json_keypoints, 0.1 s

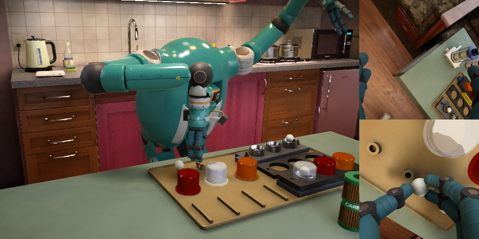R 487 -253 56, 0 0 -100, 63 -78 0, 13, tips 0 -16 145, 12 15 146, -12 14 146. L 397 495 431, 60 19 -78, 65 -68 34, 126, tips 0 75 145, 12 -74 147, -12 -74 147. Base. Camera 1233 -755 418, -83 49 -27, 51 86 1
{"right": {"points": [487.2, -253.0, 175.8, 476.6, -239.8, 55.8, 497.7, -265.8, 55.7], "thumb": [0.0, -16.1, 144.6], "index": [11.5, 14.7, 146.2], "middle": [-11.5, 14.1, 146.1]}, "left": {"points": [325.1, 471.9, 524.0, 444.9, 445.4, 455.5, 349.4, 544.3, 406.1], "thumb": [0.0, 75.2, 145.4], "index": [11.5, -74.1, 146.5], "middle": [-11.5, -74.1, 146.5]}, "base": [0.0, 0.0, 0.000]}

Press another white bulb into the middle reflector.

{"right": {"points": [488.0, -233.7, 201.8, 481.5, -226.0, 81.8, 494.5, -241.2, 81.8], "thumb": [0.0, -5.0, 139.6], "index": [11.5, 5.4, 142.8], "middle": [-11.5, 4.5, 143.4]}, "left": {"points": [325.1, 472.1, 523.9, 444.9, 445.5, 455.4, 349.4, 544.5, 406.0]}, "base": [-0.1, -0.1, 0.000]}
